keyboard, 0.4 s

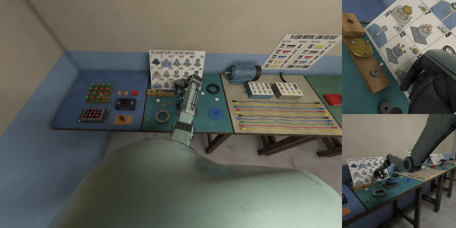R 65 781 665, -2 100 3, -47 -3 88, 20, tips 22 29 129, 23 84 131, 8 52 90, -13 49 79. Base. Camera 1712, 0 86 51, 100 0 0

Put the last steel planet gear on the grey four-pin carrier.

> d1 f22
